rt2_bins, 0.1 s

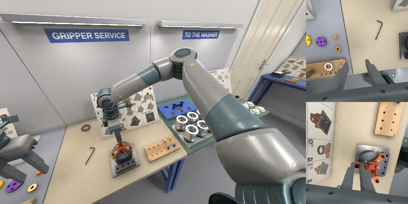R 532 -10 106, 1 0 -100, -100 0 -1, 16. L 460 295 161, 0 0 -100, 0 -100 0, 54. Base. Camera 136 -35 587, 75 -34 -57, -41 -91 0

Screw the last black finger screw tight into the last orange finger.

0 128 128 128 128 128 108 223 128 128 128 128 128 128 147 128 128 128
